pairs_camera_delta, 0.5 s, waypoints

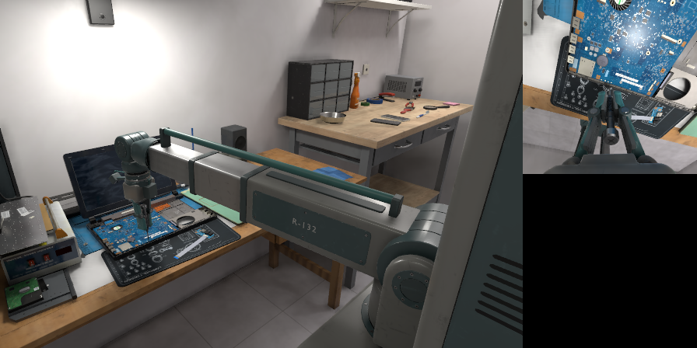R -331 139 948, -1 92 38, 42 -34 84, 10. Base. Camera 576, 1 -92 -38

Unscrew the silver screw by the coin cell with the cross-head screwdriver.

position x=-55 y=-22 z=+17 rotation rx=+0.8 ry=-1.7 rz=-1.0 grip=-9
